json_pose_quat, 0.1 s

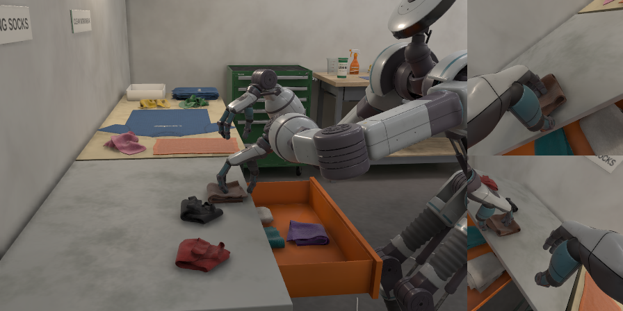R 671 -335 953, 13 6 -99, 90 42 14, 65, tips 21 15 153, 30 101 154, 6 101 155. L 699 -85 829, 10 0 -100, -100 0 -10, 65, tips 21 -15 153, 30 -101 154, 6 -101 154. Base. Camera 906 1321 1394, -13 -94 -30, -99 13 1
{"right": {"position": [0.671, -0.335, 0.953], "rotation": [0.037, 0.536, 0.841, 0.058], "gripper": 0.065, "thumb": [0.021, 0.015, 0.153], "index": [0.030, 0.101, 0.154], "middle": [0.006, 0.101, 0.155]}, "left": {"position": [0.699, -0.085, 0.829], "rotation": [0.036, -0.705, 0.707, -0.033], "gripper": 0.065, "thumb": [0.021, -0.015, 0.153], "index": [0.030, -0.101, 0.154], "middle": [0.006, -0.101, 0.154]}, "base": [0.000, 0.000, 0.000]}

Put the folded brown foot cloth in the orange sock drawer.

{"right": {"position": [0.671, -0.335, 0.954], "index": [0.030, 0.100, 0.154], "middle": [0.006, 0.100, 0.155]}, "left": {"position": [0.686, -0.085, 0.828], "rotation": [0.033, -0.705, 0.708, -0.030], "thumb": [0.021, -0.016, 0.153], "index": [0.030, -0.100, 0.154]}}
